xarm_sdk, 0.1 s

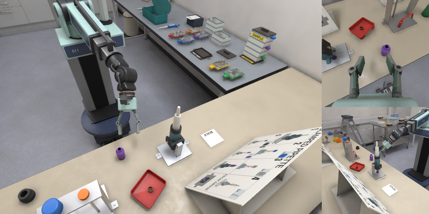R 733 1 96, 69 -30 -66, -40 -92 0, 58. Base. Camera 1156 -105 681, -59 35 -72, 49 87 3
arm.set_servo_cartesian([733.0, 1.1, 95.7, -180.0, -48.6, -23.4])
arm.set_gripper_position(513)
base.move(0.0, 0.0, 0.0)

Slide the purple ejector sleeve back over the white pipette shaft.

arm.set_servo_cartesian([731.5, -37.3, 75.7, -180.6, -47.6, -19.9])
